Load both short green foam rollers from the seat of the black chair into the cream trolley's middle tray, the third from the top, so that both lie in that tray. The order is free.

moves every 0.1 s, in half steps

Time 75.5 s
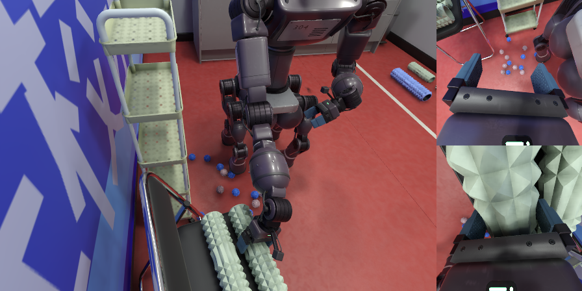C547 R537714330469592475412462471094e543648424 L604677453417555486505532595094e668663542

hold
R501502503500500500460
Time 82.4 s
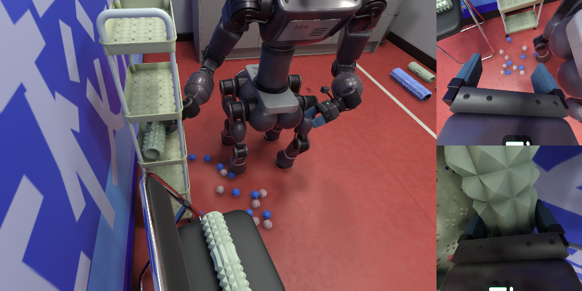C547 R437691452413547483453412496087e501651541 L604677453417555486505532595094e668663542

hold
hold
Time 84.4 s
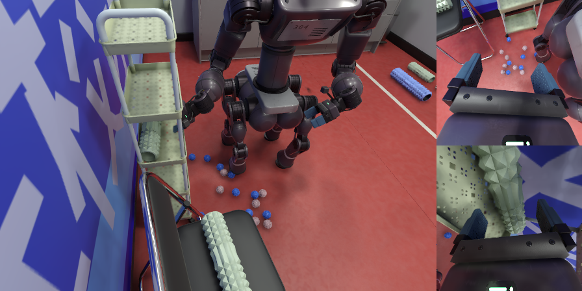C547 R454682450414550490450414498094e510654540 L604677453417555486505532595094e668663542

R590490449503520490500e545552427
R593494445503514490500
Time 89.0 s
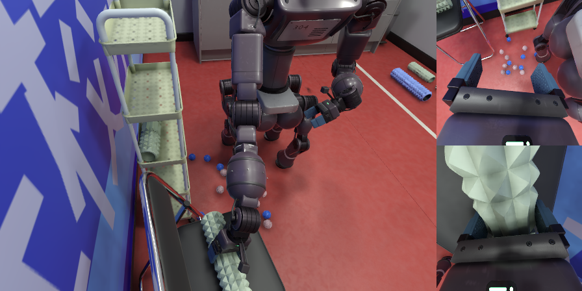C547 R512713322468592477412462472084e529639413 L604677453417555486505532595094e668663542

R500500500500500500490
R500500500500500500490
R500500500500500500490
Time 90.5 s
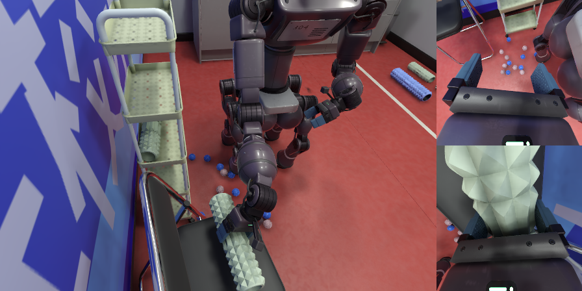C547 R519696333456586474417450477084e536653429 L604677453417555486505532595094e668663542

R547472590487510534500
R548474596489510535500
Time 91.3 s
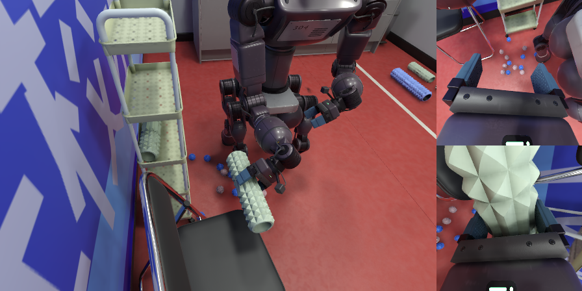C547 R531686375424557470442419492084e545669469 L604677453417555486505532595094e668663542

R480486604499496513500
R472488607501492510500
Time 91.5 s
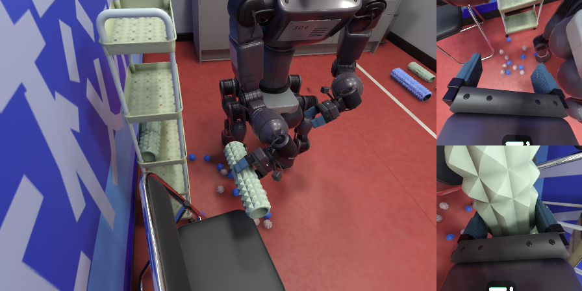C547 R528684386422554468445417491084e544670481 L604677453417555486505532595094e668663542

R466490605500492507500
R463492606500492507500
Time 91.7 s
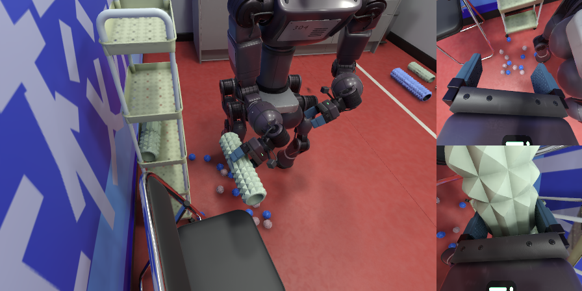C547 R524683397422553466447416489084e540671493 L604677453417555486505532595094e668663542

R463490606500492507500
R461490605500492507500e458478615
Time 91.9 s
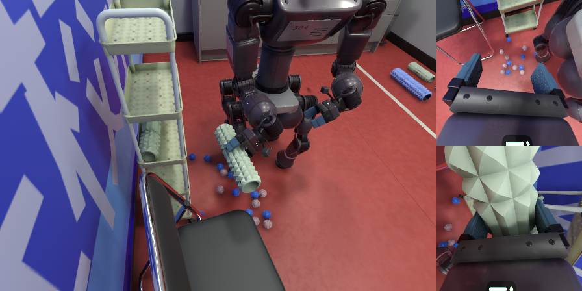C547 R520682409422551463450414487084e537669506 L604677453417555486505532595094e668663542

R459490601500494507500e456472611
R456494599500498507500e460466604
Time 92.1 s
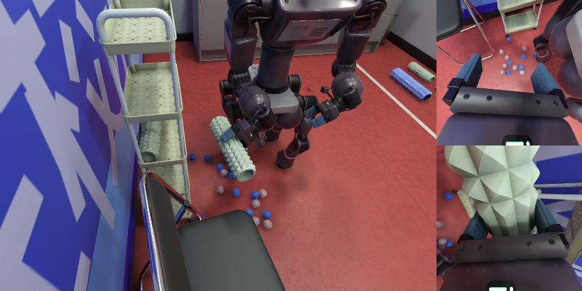C547 R516681420422549462452413486084e532666518 L604677453417555486505532595094e668663542

R451496599500504507500e467460599
R446498596499508506500e471456592
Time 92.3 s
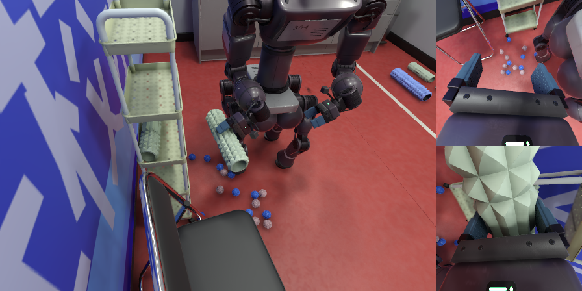C547 R510681430420547463454412487084e528662529 L604677453417555486505532595094e668663542

R442500594499512506500e476454584
R437502591499516509500e482454573
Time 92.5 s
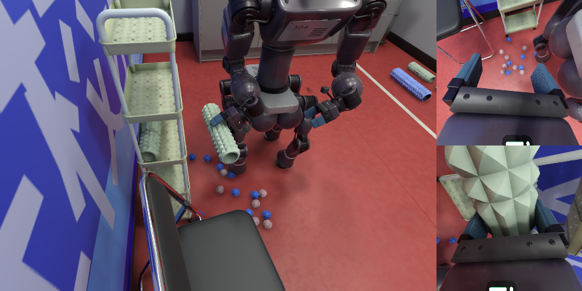C547 R505681438418546466455411489084e525657538 L604677453417555486505532595094e668663542

R434502589499520509500e486456564
R429506588501524510500
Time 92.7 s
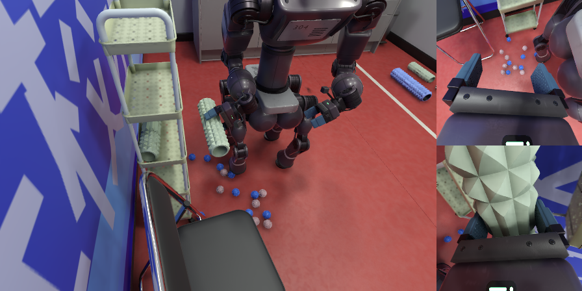C547 R496682450413542474458410493084e524652545 L604677453417555486505532595094e668663542

R428508587501526510500
R427508585501526510500
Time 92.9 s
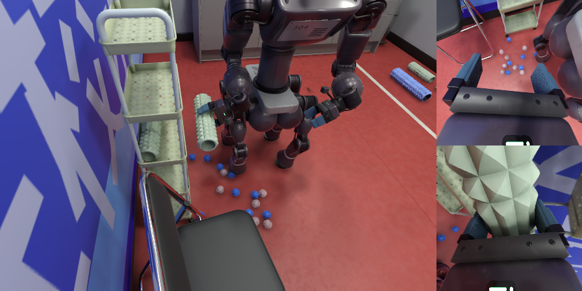C547 R490682457410540480460408496084e524648551 L604677453417555486505532595094e668663542

R430506584502526508500
R440506571500524507500
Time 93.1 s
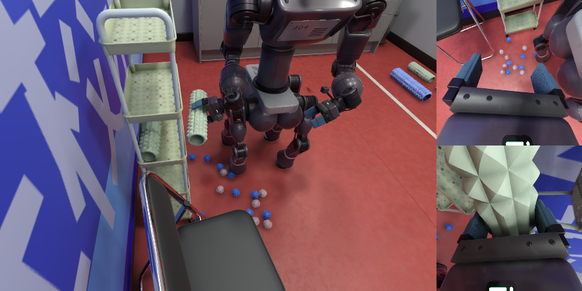C547 R481683468407536492463407500084e524644554 L604677453417555486505532595094e668663542

R454504554501518505500e496482519
R476502530501510503500e492490509
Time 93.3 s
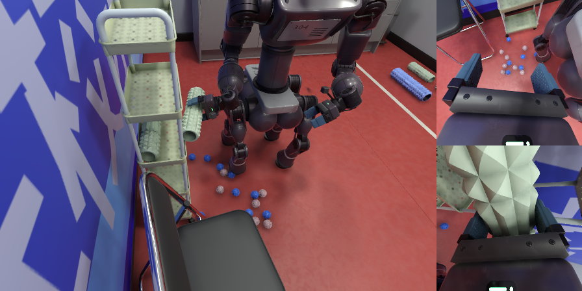C547 R476684473406535497465406502084e523642556 L604677453417555486505532595094e668663542

Re497498501
R502500501
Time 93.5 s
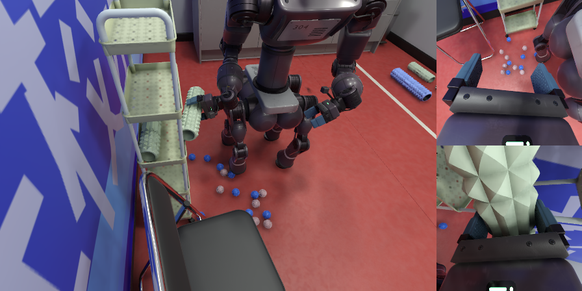C547 R476684473406535498465406502084e523642557 L604677453417555486505532595094e668663542

hold
R499498497500502500500
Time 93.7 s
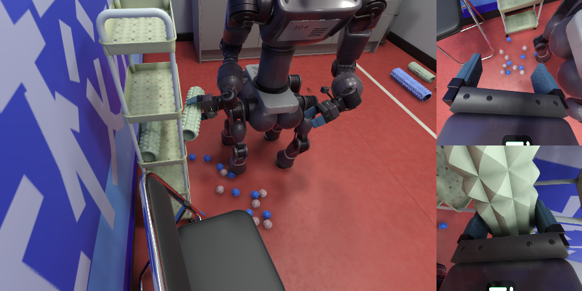C547 R476684473406535498465406502084e523642557 L604677453417555486505532595094e668663542

R490494485499510502500
R478488471501520503500
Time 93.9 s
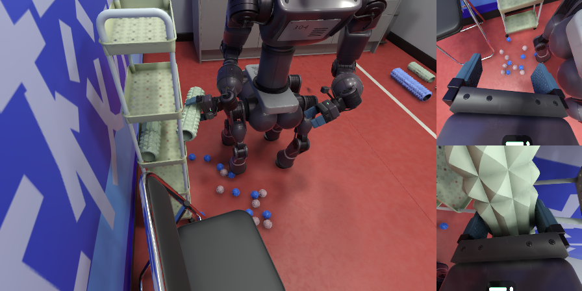C547 R475683471406534502466406504084e523644555 L604677453417555486505532595094e668663542

R466484459501528503500
R463480453499530502500
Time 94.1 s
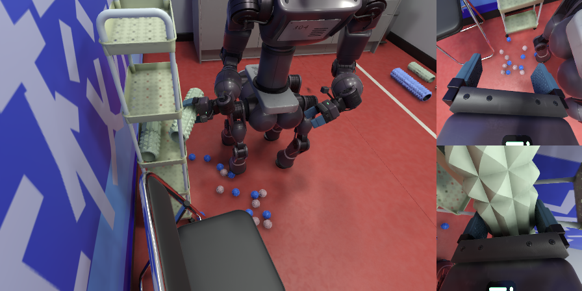C547 R471682467407533513467406507084e523650548 L604677453417555486505532595094e668663542

R461482447498522499500
R464482444499512495500
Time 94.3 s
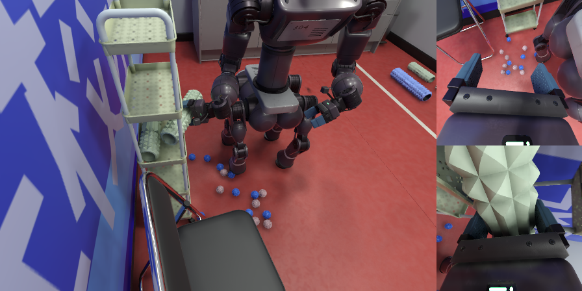C547 R467680461408534520467406510084e522656539 L604677453417555486505532595094e668663542

R466486440496500491500
R468488440495490485500
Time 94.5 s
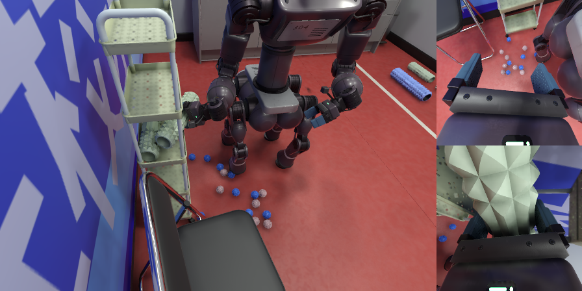C547 R463679454410539518463408511084e519660533 L604677453417555486505532595094e668663542

R468492448496482484500
R468496460496476486500e452492499
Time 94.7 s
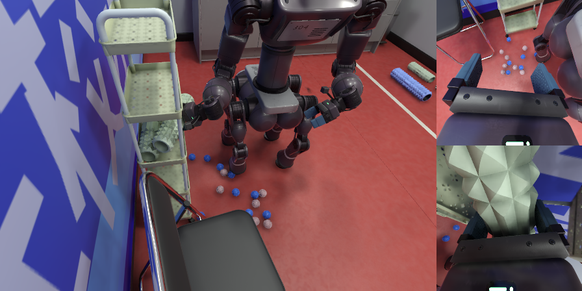C547 R459678449411545511456411509084e515661529 L604677453417555486505532595094e668663542

R467502485496470486500e454476531
R469508510498468487500e460462556
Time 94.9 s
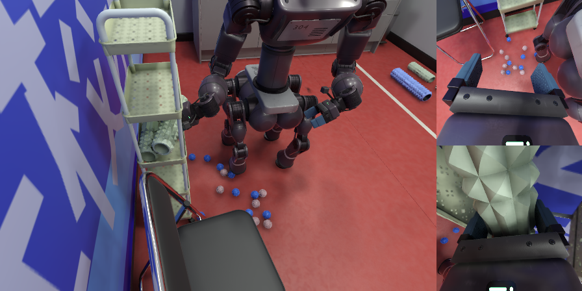C547 R456679448413549500451413504084e510659532 L604677453417555486505532595094e668663542

R472516523499470490500 L500500500
R479522525500474488500
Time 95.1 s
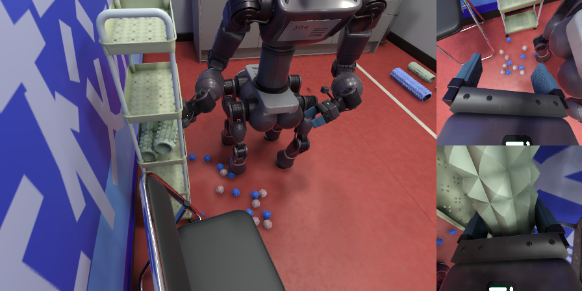C547 R453681451415552491448415499084e506654539 L604677453417555486505532595094e668663542

R488532521499482486500
R497536512499490486500
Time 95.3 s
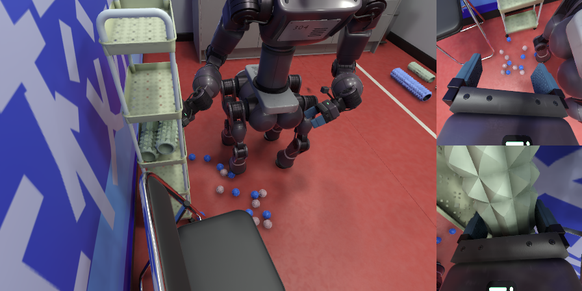C547 R452684452419557486443418496084e504650543 L604677453417555486505532595094e668663542

R501530505502496489500
R501518503502498492510
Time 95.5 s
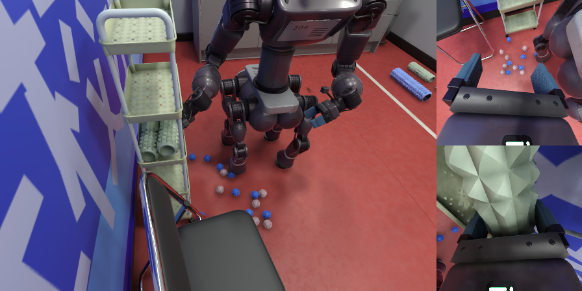C547 R452687453421560485440420495084e504649544 L604677453417555486505532595094e668663542

R502510501
R502504501499500497500
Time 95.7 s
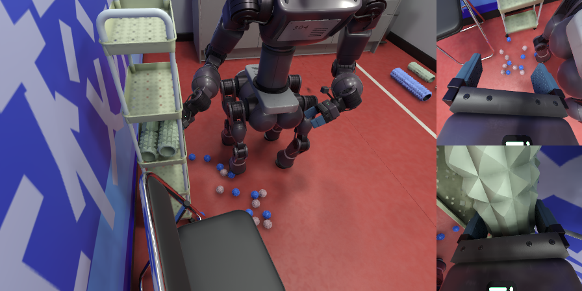C547 R452688453422561485439421495086e503649544 L604677453417555486505532595094e668663542

R502502501
R499500502500500500500
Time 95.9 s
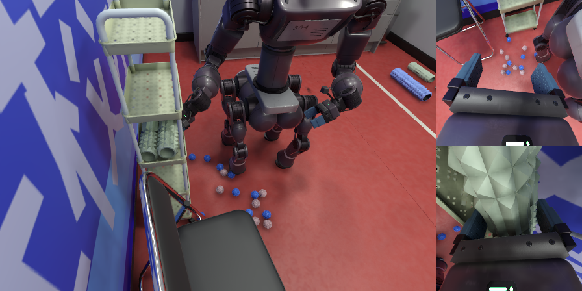C547 R452688453423561485439421495094e503649544 L604677453417555486505532595094e668663542

hold
hold
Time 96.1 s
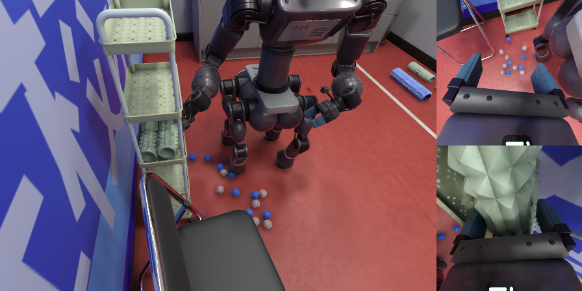C547 R452689453422561485439421495094e503649544 L604677453417555486505532595094e668663542

hold
hold
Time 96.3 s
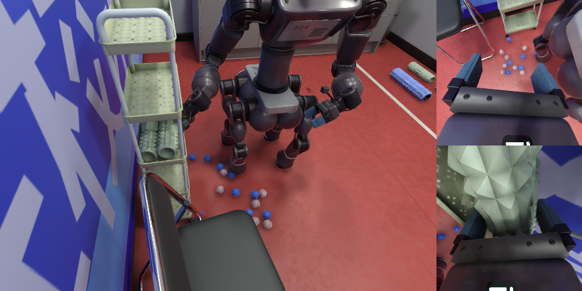C547 R452688453422561485439421495094e503649544 L604677453417555486505532595094e668663542

R509492501
R521484501
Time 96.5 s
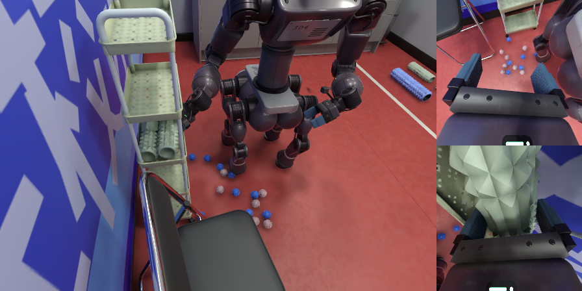C547 R454687453422561485439421495094e504649545 L604677453417555486505532595094e668663542

R530478501
R532476500
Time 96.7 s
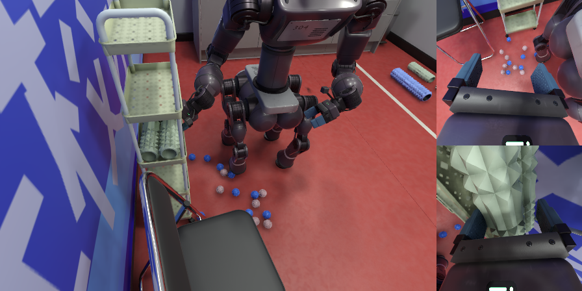C547 R457685453422561485439421495094e505649545 L604677453417555486505532595094e668663542

R539482500501498503500
R549490496500496504500
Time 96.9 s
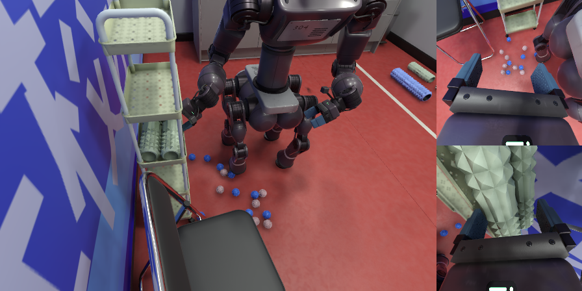C547 R461683453422560484440420494094e508649546 L604677453417555486505532595094e668663542

R562502493499496506500
R573512487498494511500
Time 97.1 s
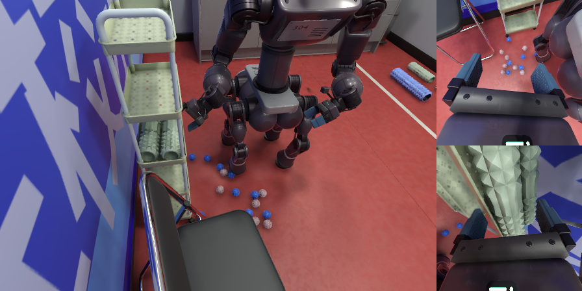C547 R469684452420558483442419493094e512650546 L604677453417555486505532595094e668663542

R579520484499492513500e546510497
R584524484499490513500e542508495
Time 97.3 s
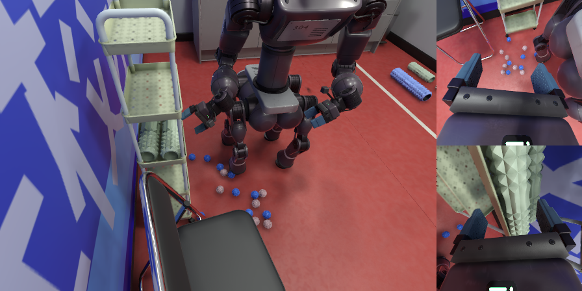C547 R477686450418554480447416492094e517651546 L604677453417555486505532595094e668663542

R582524483497490512500e541506497
R577522483497490512500e538506495
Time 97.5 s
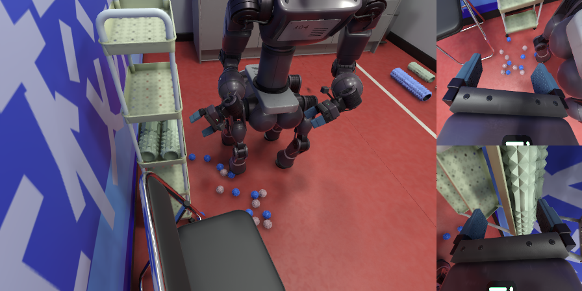C547 R486688449416550476451413491094e522652545 L604677453417555486505532595094e668663542

R558516488497492510500
R536512494499496506500
